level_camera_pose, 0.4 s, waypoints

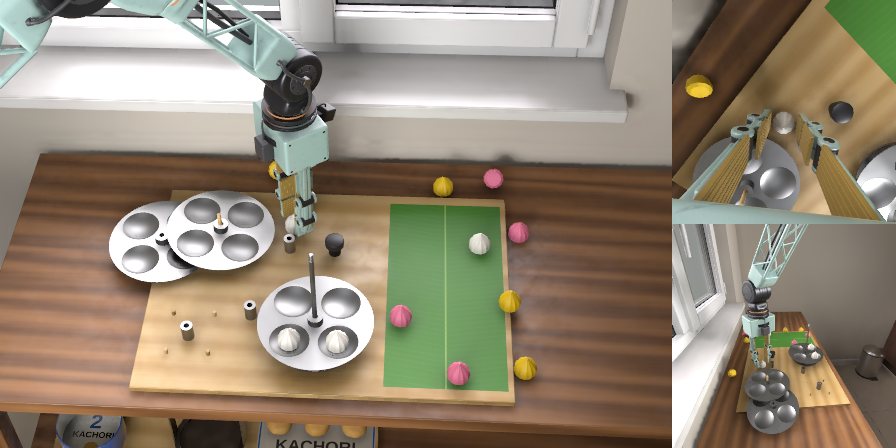R -105 1458 1327, 0 100 -1, 49 0 -87, 43. Base. Camera 1509, -2 75 67, 100 2 0
R474864582500600499549500413043 B500500500

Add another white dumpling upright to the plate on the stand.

R474866582500600500549500413039
